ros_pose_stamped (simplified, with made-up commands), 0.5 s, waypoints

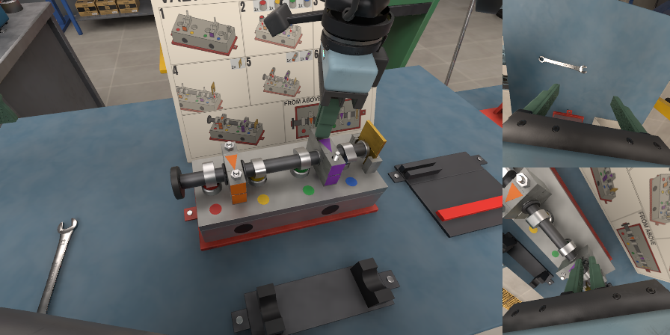R 503 -60 988, 0 1 -100, 100 -1 0, 12. L 361 336 1038, -1 1 -100, 94 35 -1, 96. Base. Head 8 51. Camera 212 11 1231, 62 8 -78, 13 -99 0
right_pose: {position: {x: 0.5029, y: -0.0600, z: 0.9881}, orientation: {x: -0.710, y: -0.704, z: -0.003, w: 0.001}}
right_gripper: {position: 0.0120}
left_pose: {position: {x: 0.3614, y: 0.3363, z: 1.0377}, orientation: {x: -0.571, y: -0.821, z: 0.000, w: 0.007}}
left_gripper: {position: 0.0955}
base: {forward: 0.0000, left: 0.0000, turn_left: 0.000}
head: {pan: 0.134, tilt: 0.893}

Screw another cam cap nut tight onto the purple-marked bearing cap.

right_pose: {position: {x: 0.5030, y: -0.0613, z: 0.9861}, orientation: {x: -0.642, y: -0.767, z: 0.000, w: -0.003}}
right_gripper: {position: 0.0270}
left_pose: {position: {x: 0.3618, y: 0.3360, z: 1.0377}, orientation: {x: -0.571, y: -0.821, z: 0.000, w: 0.007}}
base: {forward: 0.0000, left: -0.0001, turn_left: 0.000}
